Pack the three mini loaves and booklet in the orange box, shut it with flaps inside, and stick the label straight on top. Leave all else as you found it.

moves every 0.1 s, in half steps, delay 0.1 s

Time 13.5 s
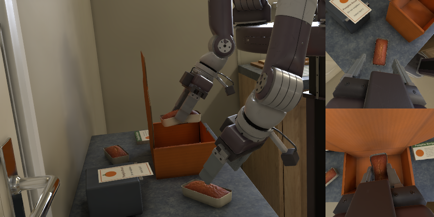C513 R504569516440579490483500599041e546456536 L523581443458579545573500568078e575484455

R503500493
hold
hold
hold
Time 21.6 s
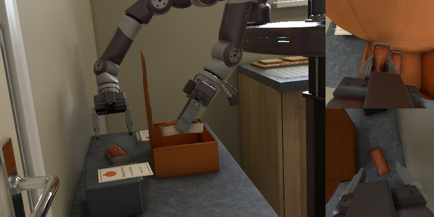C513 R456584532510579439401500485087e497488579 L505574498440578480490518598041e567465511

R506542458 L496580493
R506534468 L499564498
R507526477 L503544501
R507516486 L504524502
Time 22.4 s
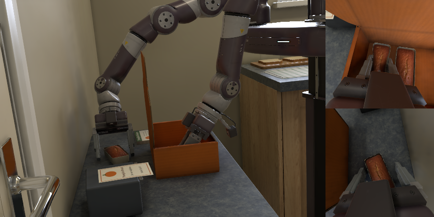C513 R457595521510578439401500485087e500502573 L503594496440578480490517598041e561483509

R503498501500500500460
R503498501500500500460
R503498501500500500483
hold
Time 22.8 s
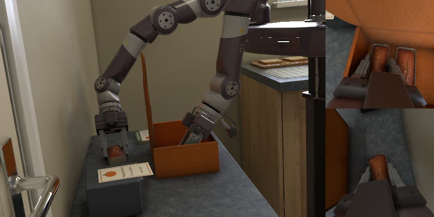C513 R457595521510578439401500485047e500502573 L503594496441578480490518598055e561483509

hold
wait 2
R502482499 L506486501
R501466502 L509472504
R500456507497508499500 L515454505501502502500
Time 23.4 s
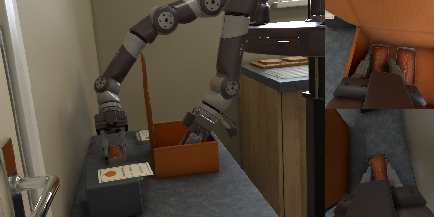C513 R457594521510578439401500485041e500502573 L503593496441578480490518598055e562482509

R499458520496518498500 L519442507503504501500
R492462548495530496500 L516442511504510500500
R491468575493542493500 L513446513508514497500
R497476606493552493500 L520442501510518496500
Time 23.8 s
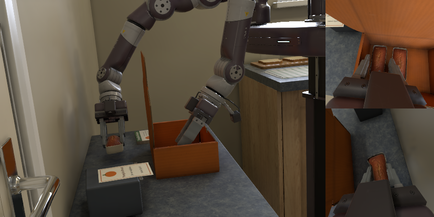C513 R456586526503577436400501497041e498490576 L506582498440578484494516599055e566472509

R507484626496558493500 L534436486510518496523
R529490631500562496500 L559440458507512500500
R551494621502564496500 L576448433508506505500
R575492602504566495500 L590460419507502507500
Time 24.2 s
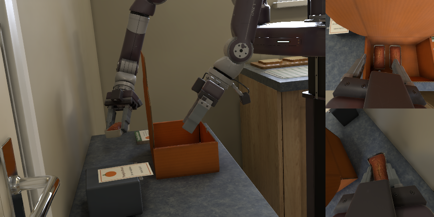C513 R457583550480574436407506537041e498477590 L512570495440580495505510599078e575460503

R592490577507564496500 L596470417508500509500
R605486549510564496500 L601474424506498510500
R610478524511564498500 L606476432506498510500
R609468497512564497500 L599476446506498510500
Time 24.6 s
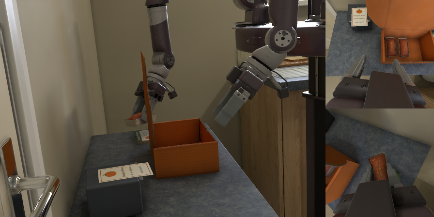C513 R475581567455577455435507576041e505467594 L532563479434576500505504600078e585452490

R603460472512562497500 L587478458507498507500
R584456446513558501500 L563484469506498506500
R563456424512552504500 L539490480502498503500
R542462402510544505500e577474406 L517496489e504496473
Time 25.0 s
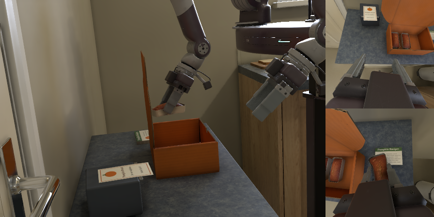C513 R495573563443581485474500597041e519459567 L549558470430571503504500600078e597449480

R528472385508536505500
R519488377507526507500 L501498502
R515502386506514506500
R508506416504506502500
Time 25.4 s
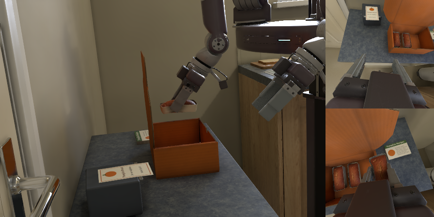C513 R502568541438579506501493600041e540454542 L551558469430571503504500600078e597448476

R505506449 L500498504501500502500
R502504477
hold
hold
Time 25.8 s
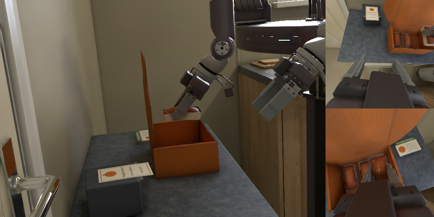C513 R503570528438578509504491600041e545457535 L551558469429570503504499600078e597448476

L501498502
hold
hold
R500498504 L500498504
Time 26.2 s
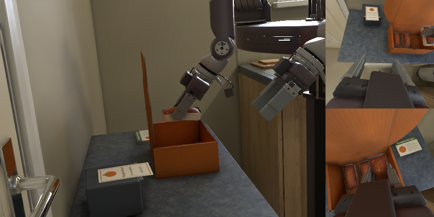C513 R503570528438578509503491600041e545457535 L551558469429570503504499600078e597448476

R497498507
hold
R500498504 L500498504
hold
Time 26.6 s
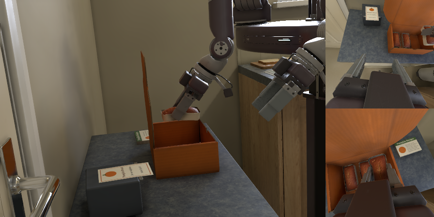C513 R503570529438578509503491600041e544457535 L551558469429570503504499600078e597448476

hold
R495512503
R489530505
R483554506
R480572506498502501500
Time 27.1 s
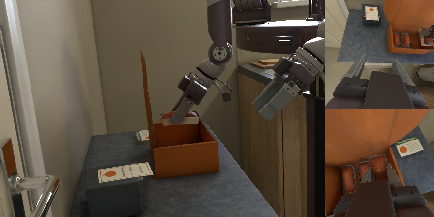C513 R501574529438578509503491600041e543460535 L551558469429570503504499600078e597448476

R484580505
R490574504
R498554504
R502534503500498500520
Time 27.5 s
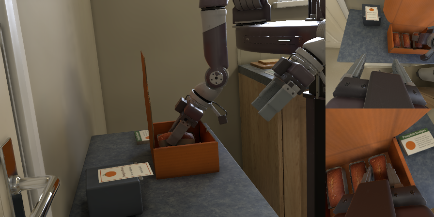C513 R498590530438578510505491600041e539475533 L551558469429570503504499600078e597448476

R502516503
R501504502
R501500502
hold
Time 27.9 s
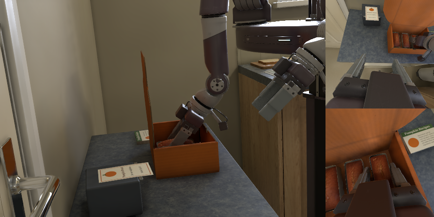C513 R498593530438578510504491600060e539480532 L551558469429570503504499600078e597448476

hold
hold
R506484501
R510466501
R515448498500496500500
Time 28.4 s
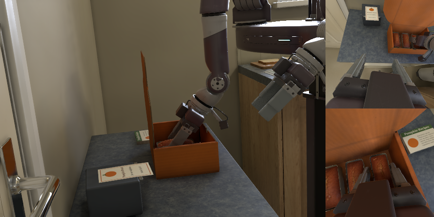C513 R498592530438578509504491600061e539479532 L551558469429570503504499600078e597448476

R520436494499490498500
R518436491496480498500
R511442491496468498500
R503446505495454496500
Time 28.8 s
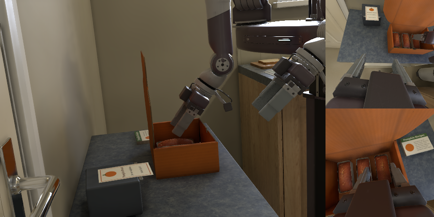C513 R502579528438578501493493599061e542467534 L551558469429570503504499600078e597448476

R497444525495446496500
R489452557496444498500
R483466585496444498533
R480480606496448498500
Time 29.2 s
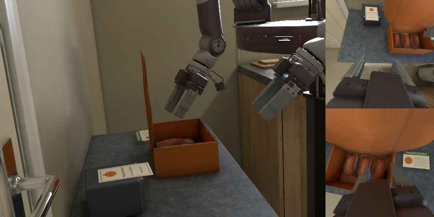C513 R501569535444579476456496590061e536455547 L551558469429570503504499600078e597448476

R476490618494450499500
R469500619494450502500
R468508613492452503500
R463516602490452504500
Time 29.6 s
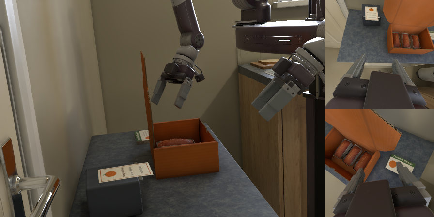C513 R495568558457578455426498567094e518453579 L551558469429570503504499600078e597448476

R463524587492450503500
R462532567492446503500
R460538549491442501500
R462540529493442500500
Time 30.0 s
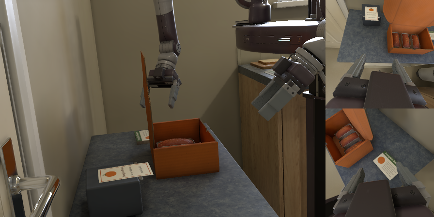C513 R486573575476574437406500535094e508461609 L551557469429570503504499600078e597448476

R464540518494442502500
R472534516497448502500
R479524518498458501500
R486512516498472501500
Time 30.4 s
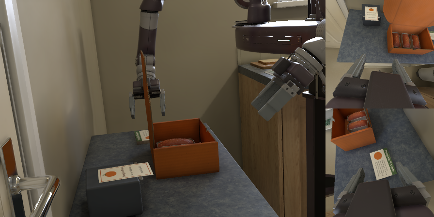C513 R479581580503571429400501496094e501474616 L550558469429570503504499600078e597448476

R493506512499482503500
hold
R500500500
hold
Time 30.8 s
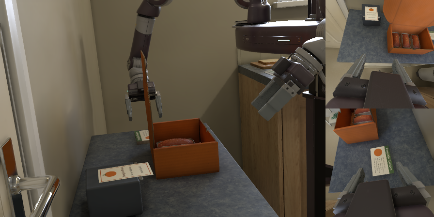C513 R477583582510570430401500485094e499480616 L551558469429570503504500600078e597448476

R502498499500500500500
hold
R502498499
R501506487
R502518473
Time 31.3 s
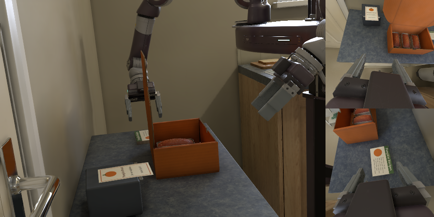C513 R477583581510570430401500485094e499480616 L551558469429570503504500600078e597448476

R501532457
R503540448502500499500
R503536453e486530466 Le501500502
R505530463
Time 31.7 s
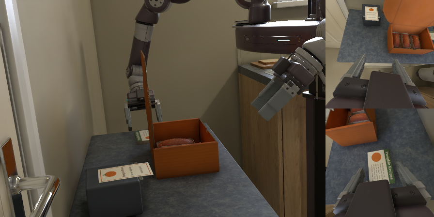C513 R477590572511571430401501485094e498485610 L551558469429571503504500600078e597448476

R505524475
R505518482
R505508490 L503498501
R502502496
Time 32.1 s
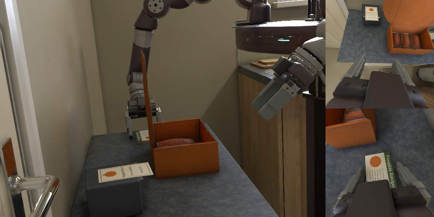C513 R478595567511571430401501485094e496490606 L551558469429570503504500600078e597448477

hold
R500498500500502500480
hold
hold
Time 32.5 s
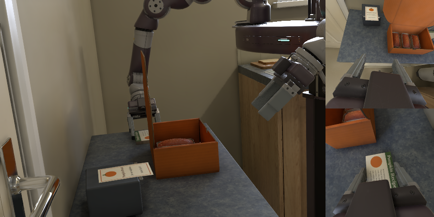C513 R477595567511571430401501486079e496490606 L551557469429570503504500600078e597448477

hold
R503498501500500500493
R503498501500500500504
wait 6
R503496498
hold
R502498499
hold
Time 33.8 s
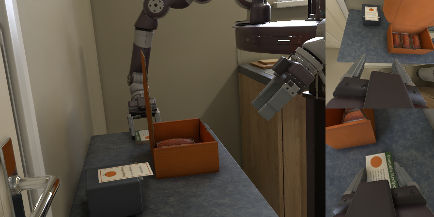C513 R478595566511571430401501486079e496490605 L551557469429570503504500600078e597448477

hold
R503484501
R503468501
R507456503502506499500
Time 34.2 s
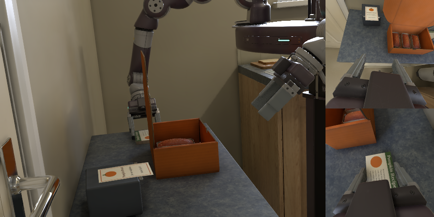C513 R478594566510571430401501486079e496489605 L551558469429570503504500600078e597448477

R514448503503514498500
R532442506504526495500
R549440507502536492500
R569440501501546490500
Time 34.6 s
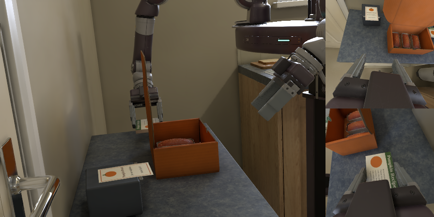C513 R480584567504572431400502497079e498476606 L551558469429570503504499600078e597448477

R582440491501554490500
R579448475502558492500
R570456460503558493500
R554468444502556496500
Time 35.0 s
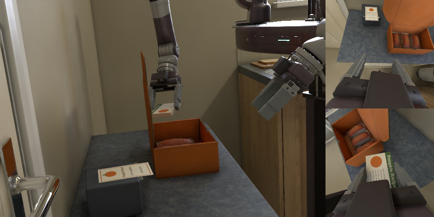C513 R495573566482574435406508534079e505461604 L551557469429570503504500600078e597448477

R539476435504556500500
R523486428506556501500
R515494424508554505500
R509500418507554507500
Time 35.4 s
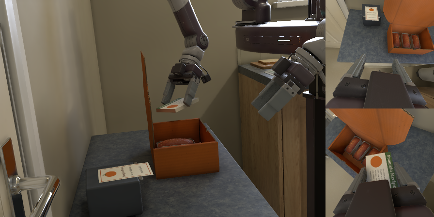C513 R504568552459576449428507569079e514456578 L551558469429571503504500600078e597448477

R504502414505554508500
R501504412502554511500
R500506415502554511500
R502506425499548510500
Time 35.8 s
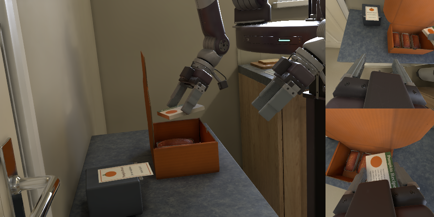C513 R504568535439575472459501591079e535457546 L551558469429570503504499600078e597448477

R504506440498538508500
R503504460497526507500
R502502477497516502500
hold
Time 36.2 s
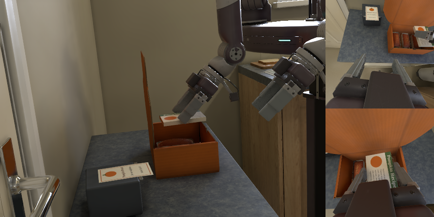C513 R505570522430570491487499599079e548460533 L551558469429570503504499600078e597448477

hold
hold
R500498500
R498498501
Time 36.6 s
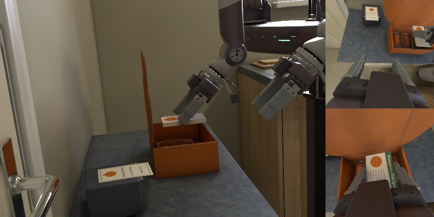C513 R505570521429570492490500599079e549461532 L551558469429570503504499600078e597448477

R491502501
R482508502500502500500
R477526501
R478544500
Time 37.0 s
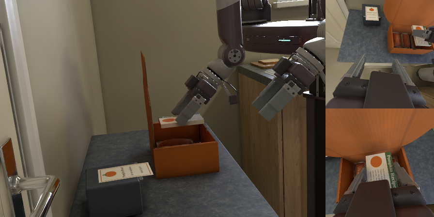C513 R503571521429570493490500600079e547462532 L551558469429570503504499600078e597448477

R487554501500500500500
R495552503
R499538503
R502526503500500500513
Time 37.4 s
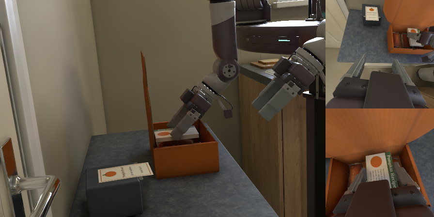C513 R499581520429570494491500600079e544472531 L551558469429570503504499600078e597448477

hold
hold
R501498502
hold
